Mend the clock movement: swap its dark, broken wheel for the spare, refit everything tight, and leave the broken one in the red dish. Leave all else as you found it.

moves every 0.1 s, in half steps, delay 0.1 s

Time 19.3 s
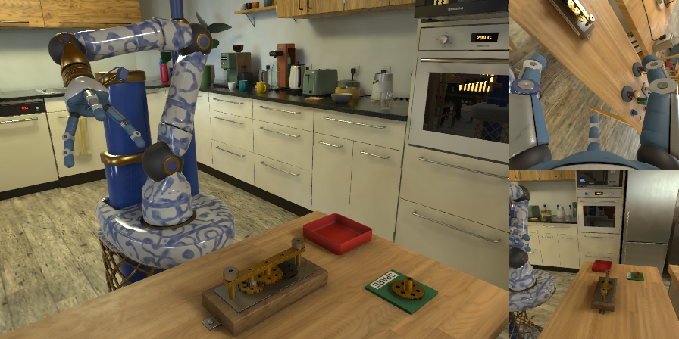C518 R420543430544568442439475425142t500418647i571541647m429541647e455497518

hold
R500494500
R500482500e500482500
R500466500e500464500
R500454500e500456500
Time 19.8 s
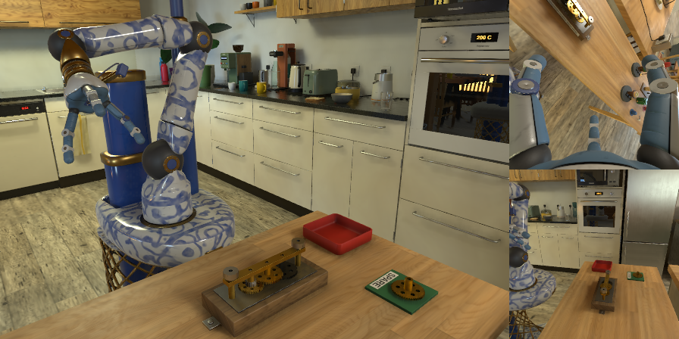C518 R420540430544568442439475425142t500418647i571541647m429541647e455496518

R500448500e500458500
R500452500e500458500
R500458500e500458500
R500460500e500458500
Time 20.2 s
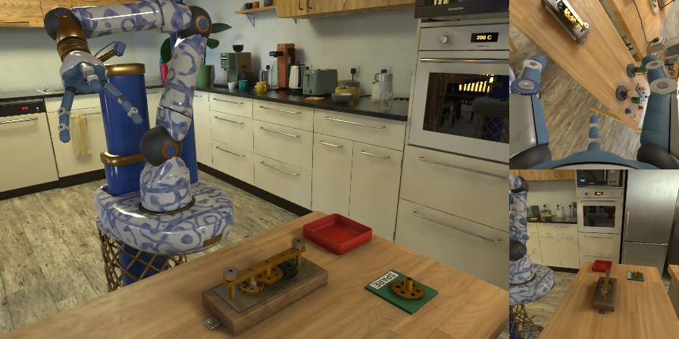C518 R420530430544568442439475425142t500418647i571541647m429541647e455486518

R500464500e500458500
R498478499e498464499
hold
hold
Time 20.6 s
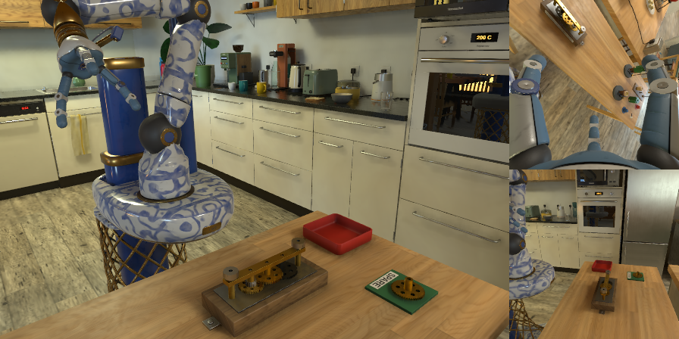C518 R420523430544568442439475425142t500418647i571541647m429541647e455477518

hold
hold
hold
B503501500
B511502500
